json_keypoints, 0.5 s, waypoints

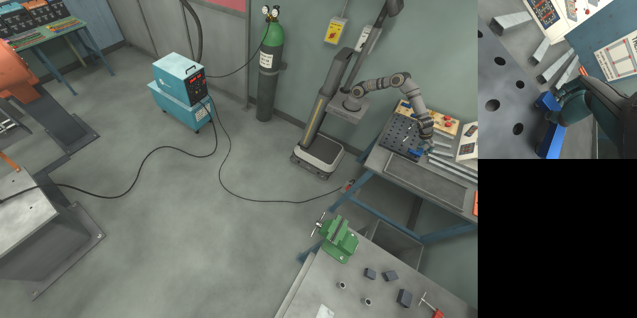R 592 -216 235, -1 -15 -99, 100 2 -1, 19, tips 13 21 104, 19 52 105, 2 53 105. Base. Camera 150 -1578 1325, -36 43 -83, 78 62 -2
{"arm": {"points": [593.2, -197.4, 354.0, 572.8, -216.1, 235.7, 611.6, -215.1, 235.2], "thumb": [12.7, 21.4, 104.1], "index": [18.8, 52.4, 105.2], "middle": [2.4, 53.1, 105.3]}, "base": [0.0, 0.0, 0.000]}

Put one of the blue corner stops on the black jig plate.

{"arm": {"points": [593.5, -196.5, 345.4, 580.4, -216.2, 227.2, 603.8, -215.7, 226.8], "thumb": [16.8, 52.6, 90.9], "index": [16.8, 33.5, 97.1], "middle": [3.3, 43.4, 100.9]}, "base": [0.0, 0.2, 0.000]}
